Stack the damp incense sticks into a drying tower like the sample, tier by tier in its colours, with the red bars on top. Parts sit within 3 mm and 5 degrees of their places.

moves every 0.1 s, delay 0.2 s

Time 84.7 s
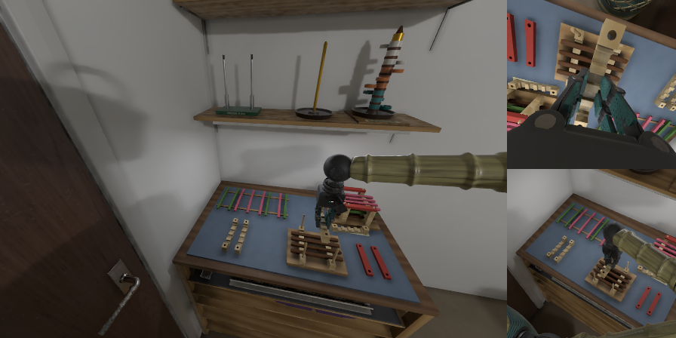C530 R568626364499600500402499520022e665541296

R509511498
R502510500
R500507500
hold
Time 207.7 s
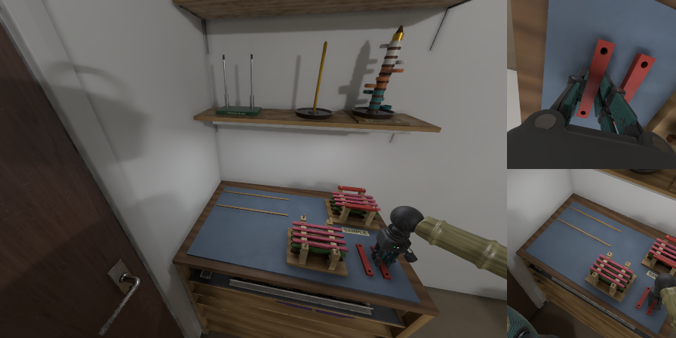C530 R630668352500600500402500519021e686593247

R494464502500489500500
R490461504500484500500
R486461506500482500500
R482464508499481500500
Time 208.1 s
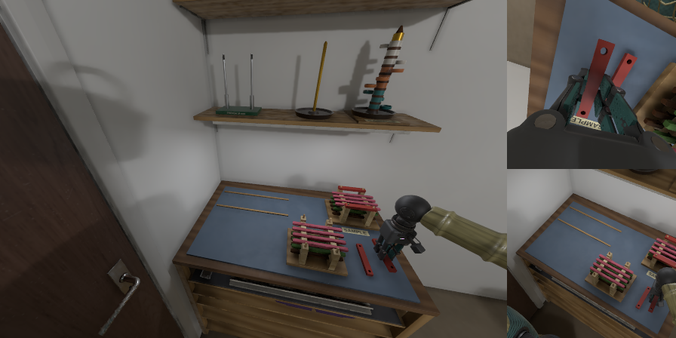C530 R628654353500600500400500507021e686593246

R478467511499480499500
R474471513500480499500
R471474514500481500500
R469478515500481501500
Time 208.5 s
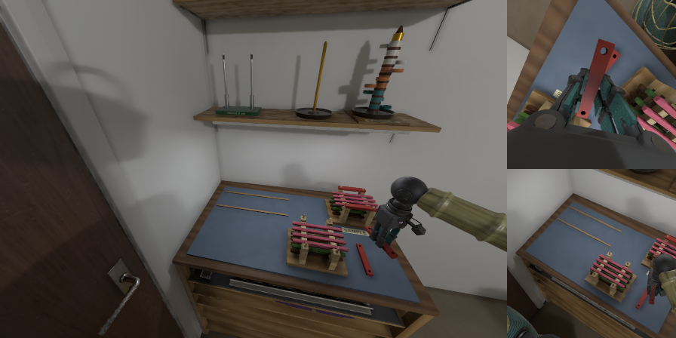C530 R620639357500600500402500478021e685588254

R468481516500480500500
R466484517500480500500
R465486518500480500500
R464489518500481501500e487480537
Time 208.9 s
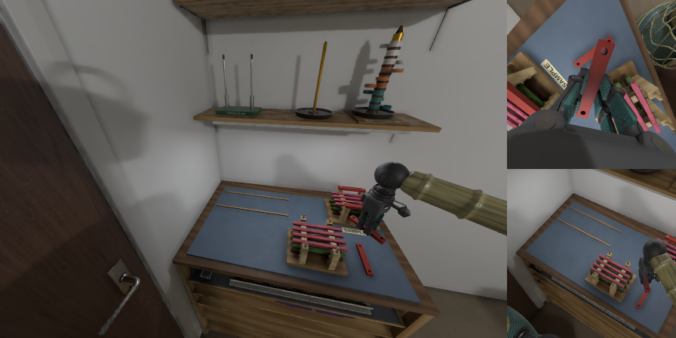C530 R606630364501600500413500451021e683578268

R464491517500481501500
R464494517500480500500
R464495518501480500500
R463497518501481500500
